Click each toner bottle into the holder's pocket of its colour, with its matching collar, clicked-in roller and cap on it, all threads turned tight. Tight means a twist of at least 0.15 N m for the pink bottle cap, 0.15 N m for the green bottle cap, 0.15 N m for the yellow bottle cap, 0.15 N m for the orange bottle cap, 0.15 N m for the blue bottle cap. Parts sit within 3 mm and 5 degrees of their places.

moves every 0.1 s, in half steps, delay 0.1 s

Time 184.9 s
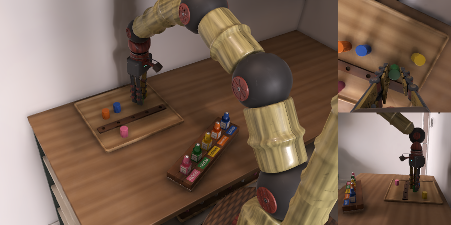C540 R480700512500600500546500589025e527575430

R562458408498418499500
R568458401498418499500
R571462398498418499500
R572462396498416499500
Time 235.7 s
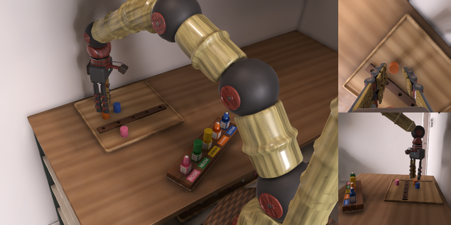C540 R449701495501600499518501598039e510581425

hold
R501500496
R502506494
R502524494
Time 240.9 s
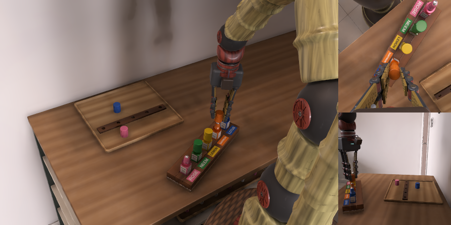C540 R548681466500600500400500502025e562542389

hold
R500500497
R501504496
R501508496
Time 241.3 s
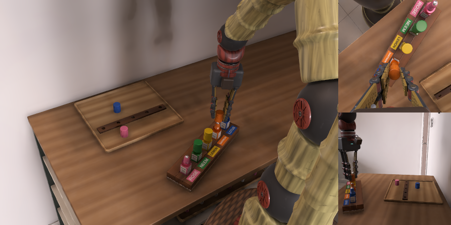C540 R548681466500600500400500502025e562542389

R501508496
R500508497
R500508497
R501508498
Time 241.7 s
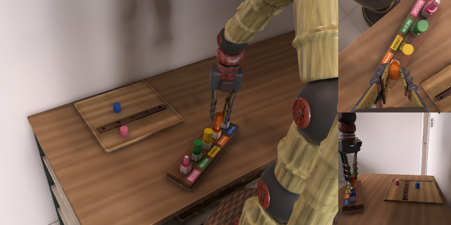C540 R548684465500600500400500502025e562543391

R501508498
R500508497
R501508496
R501508496
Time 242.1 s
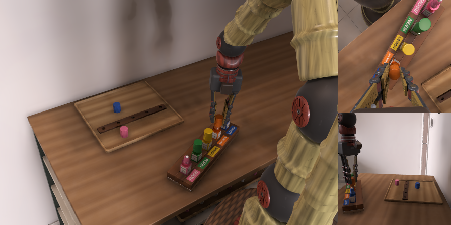C540 R548686466500600500400500502025e562544393

R500508497
R500508497
hold
hold
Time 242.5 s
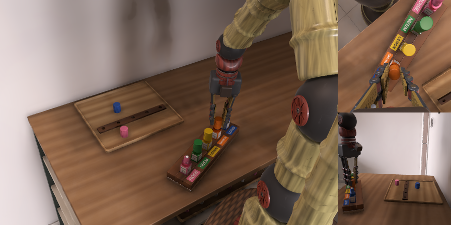C540 R548688466500600500400500502025e562544394

R503500497500546500500
R503500497500592500500
R501500496500610500500
R501500496500612500500
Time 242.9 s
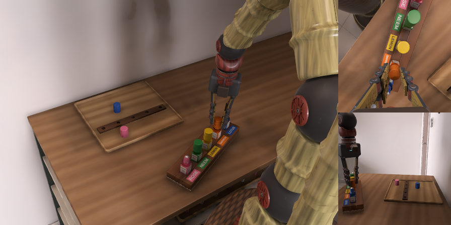C540 R548688466500600500410500543025e562544394

R501500496500614500500
R501500496500614500500
R501500496500614500500
R501500496500614500500
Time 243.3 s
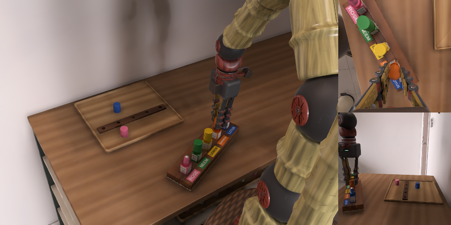C540 R548688466500600500461500592025e561544394

R501500496500612500500
R501500496500612500500
R501500496500614500500
R501500496502614501500
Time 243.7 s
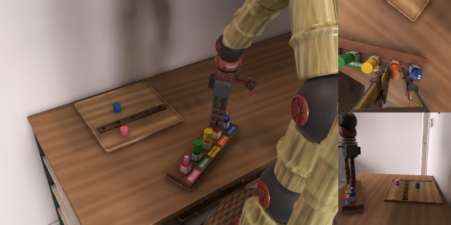C540 R548688466501600500542500591025e561544394

R501498496502614501500
R501498496500614500500
R501498496499612502500
R501498496500612500500
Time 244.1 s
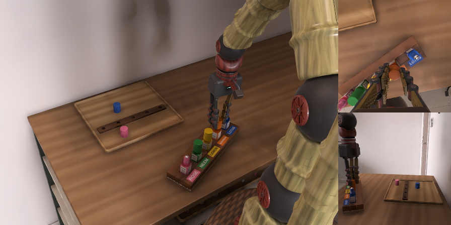C540 R548689466501600500596500529025e561544394

R500498494500612500500
R501498496500612500500
R501498496499612502500
R501498496500612500500
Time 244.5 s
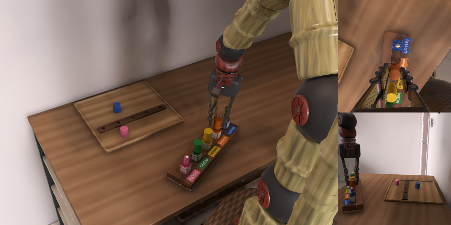C540 R548689466501600500586499449025e561544394

R500498497500612500500
R500498497500612500500
R500498497500612500500
R500498497500612500500
